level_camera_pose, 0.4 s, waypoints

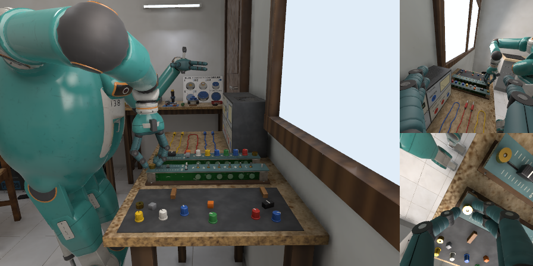R -146 254 658, 1 100 0, 83 -1 55, 19, tips 0 -19 145, 12 18 146, -12 18 147. L -48 -25 1102, 28 7 -96, -96 -4 -28, 126, tips 0 75 145, 12 -74 147, -12 -74 147. Base. Camera 314, 0 25 97, 100 2 0
R464563415501600500583499555019t500500500i500500500m500500500 L488494526528507404404496472126t500500500i500500500m500500500 B500500500

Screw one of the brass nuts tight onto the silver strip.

R464564414501600500529500596019t500501500 L488493525
